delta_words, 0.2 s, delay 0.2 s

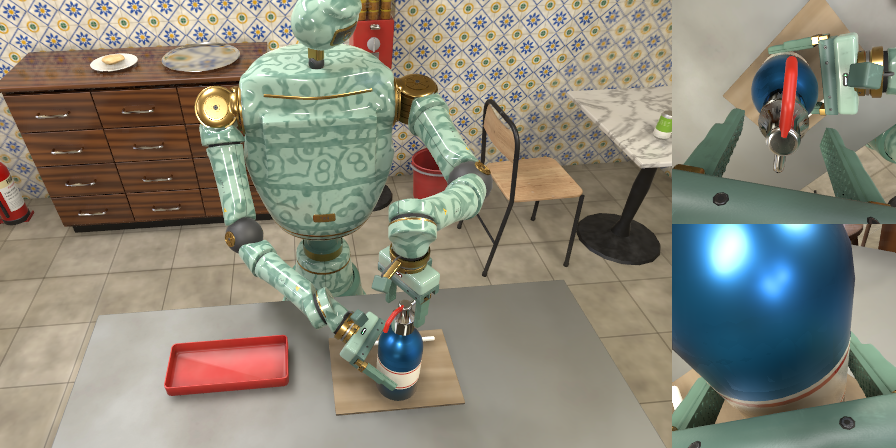R 125 915 629, 81 38 -45, -49 0 -87, 91. L 122 731 632, 2 100 -1, -61 1 80, 68. Base. Camera 991, -1 64 77, 100 1 0

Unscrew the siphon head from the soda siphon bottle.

R right 0 tipaway 0 close 10 L down 33 cw 2 B500500500
